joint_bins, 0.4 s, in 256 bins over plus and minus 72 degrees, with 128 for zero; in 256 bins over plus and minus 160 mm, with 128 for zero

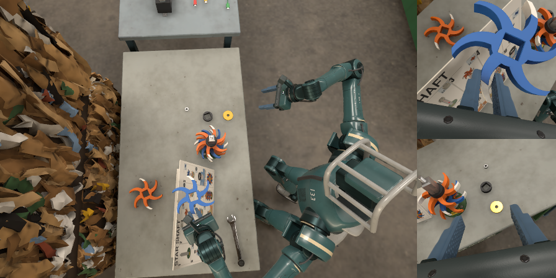R joints 103 62 -69 124 -97 81 44, 463 -196 316, 66 24 -71, 34 -94 0, 67. L joints 105 76 -69 103 -78 88 2, 465 349 324, 50 -28 -82, -50 -87 0, 17. Torso joints 282. Base. Camera 437 311 1332, 13 -23 -97, -85 -52 1

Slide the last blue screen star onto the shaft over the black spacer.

128 128 128 128 128 128 128 154 128 128 128 128 128 128 128 0 128 157 79 142
